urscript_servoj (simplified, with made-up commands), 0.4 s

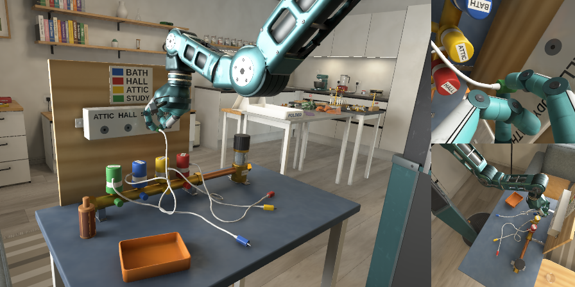R joints 63 36 74 6 -113 3, 357 -495 218, 33 -50 -80, 31 -74 59, 22, tips 0 30 107, 10 6 148, -14 8 151. Torso joints 813. Base. Camera 388 324 395, -23 -94 -25, -97 22 6
servoj([1.0947, 0.6222, 1.2879, 0.0968, -1.9679, 0.0450])
rq_move(218)
set_thumb([0.000, 0.030, 0.107])
set_index([0.010, 0.006, 0.148])
set_middle([-0.014, 0.008, 0.151])
set_torso([0.813])
set_base([0.000, 0.000, 0.0000])

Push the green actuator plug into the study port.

servoj([1.0913, 0.7163, 1.1219, 0.0927, -1.9337, 0.0528])
rq_move(225)
set_index([-0.011, -0.006, 0.133])
set_middle([0.008, -0.005, 0.136])
